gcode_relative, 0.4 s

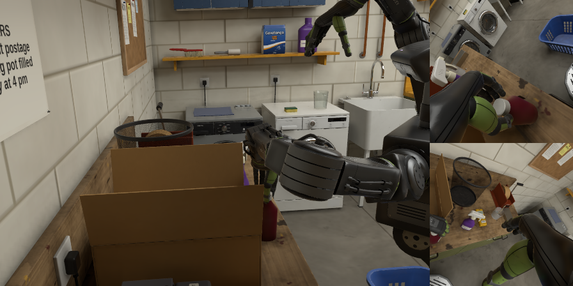R 290 60 1421, 0 0 -100, 100 0 0, 96, tips 15 -12 123, 21 106 124, 4 106 125, -13 107 122, -28 104 102. L 363 238 1032, 6 5 -100, -37 93 2, 37, tips 16 -22 124, 21 -73 125, 4 -75 125, -12 -77 122, -28 -78 109. Camera -163 1059 1479, 63 -72 -28, -76 -65 -3

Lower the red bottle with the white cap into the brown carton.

T2 G91 G1 X0.3 Y-0.5 Z-0.4 A0.3 B-0.3 C0.0 S41.0
T2 M100 (thumb) 0.0 -2.7 0.0
T2 M100 (index) 0.0 2.6 0.0
T2 M100 (middle) 0.0 2.6 0.0
T2 M100 (ring) 0.0 2.4 0.0
T2 M100 (little) 0.0 2.5 0.0
